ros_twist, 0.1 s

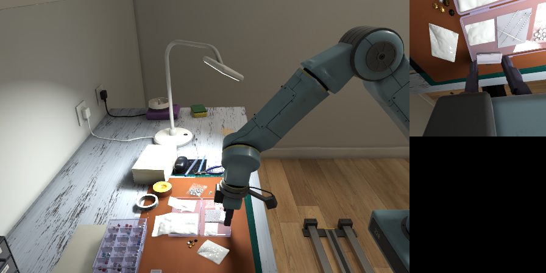R 609 31 51, 15 0 -99, 0 -100 0, 39. Camera 628 643 593, 5 -89 -45, -100 -4 -3

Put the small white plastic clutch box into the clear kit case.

twist: {linear: {x: 0.007, y: -0.002, z: -0.064}, angular: {x: 0.00, y: 0.00, z: 0.00}}
gripper: {position: 0.034}
